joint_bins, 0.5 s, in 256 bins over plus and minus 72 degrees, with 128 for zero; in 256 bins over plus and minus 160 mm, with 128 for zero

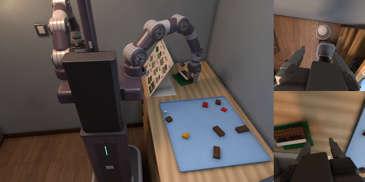R joints 62 49 28 70 1 32 8, 281 -592 79, 1 0 -100, -95 -32 -1, 65. L joints 5 31 19 92 0 37 -5, 477 225 197, 0 0 -100, 0 -100 0, 94. Torso joints 803. Base. Camera -866 -194 886, 79 0 -62, -3 -100 -4

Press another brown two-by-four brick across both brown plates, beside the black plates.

154 120 134 138 127 121 103 211 128 128 128 128 128 128 128 255 128 128 128 128
